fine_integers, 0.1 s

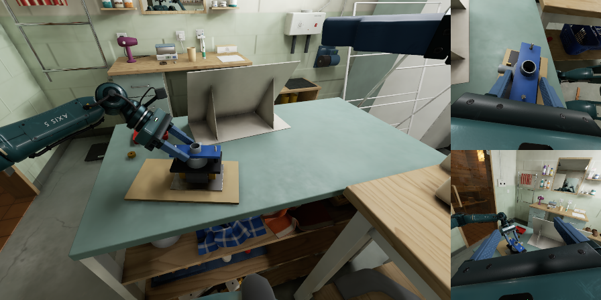R 361 -92 437, 63 78 -7, 75 -58 32, 110. L 500 174 121, 7 -74 -67, -99 -10 1, 59. Base. Camera 115 12 439, 77 11 -62, 14 -99 0
36088,-9241,43732,-16839,-11798,-18412,11000,49963,17385,12094,18241,-16436,8069,5895,0,0,0

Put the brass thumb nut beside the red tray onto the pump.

36059,-9256,43764,-16835,-11797,-18415,11000,49954,17382,12309,18244,-16438,8063,5895,-1,5,1
